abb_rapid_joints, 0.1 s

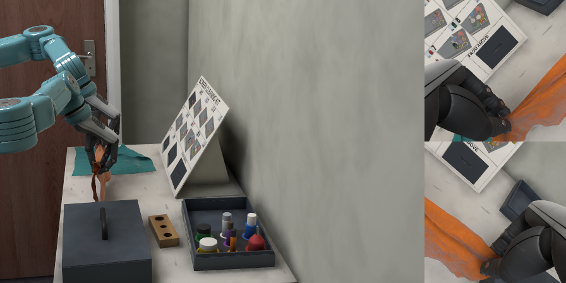R joints 109 33 -91 112 65 -86 84, 531 -103 125, -11 1 -99, 99 -6 -11, 0, tips 12 36 125, 17 50 125, 5 49 126. L joints 116 32 -100 109 69 -76 78, 543 93 126, -11 1 -99, -99 6 11, 0, tips 14 -36 125, 22 -49 125, 5 -52 126. Torso joints 205. Base. Camera 534 -1469 665, 19 93 -33, 98 -19 3
T_ROB_R: MoveAbsJ [108.8,33.0,-91.3,112.1,65.1,-86.3,83.5], vmax, fine, tool0;
T_ROB_R: g_MoveTo 0.0;
T_ROB_R: Set_thumb [12.4,35.6,125.1];
T_ROB_R: Set_index [17.1,50.1,125.1];
T_ROB_R: Set_middle [5.0,49.4,125.5];
T_ROB_L: MoveAbsJ [115.6,31.6,-99.5,108.8,69.4,-75.8,77.7], vmax, fine, tool0;
T_ROB_L: g_MoveTo 0.0;
T_ROB_L: Set_thumb [13.8,-35.6,125.2];
T_ROB_L: Set_index [22.2,-48.8,125.2];
T_ROB_L: Set_middle [4.6,-52.3,125.6];
Set_torso [204.7];
Set_base [0.0,0.0,0.0];

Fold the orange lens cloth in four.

T_ROB_R: MoveAbsJ [106.4,30.1,-91.3,99.2,68.6,-82.8,74.1], vmax, fine, tool0;
T_ROB_R: g_MoveTo 0.5;
T_ROB_R: Set_thumb [17.6,58.4,117.0];
T_ROB_R: Set_index [19.8,34.7,119.5];
T_ROB_R: Set_middle [5.0,43.5,122.5];
T_ROB_L: MoveAbsJ [112.5,27.2,-99.6,94.7,74.6,-73.3,67.5], vmax, fine, tool0;
T_ROB_L: Set_thumb [16.9,-57.8,117.1];
T_ROB_L: Set_index [19.8,-35.6,119.4];
T_ROB_L: Set_middle [4.8,-44.9,121.7];
Set_base [-0.1,-0.1,0.0];
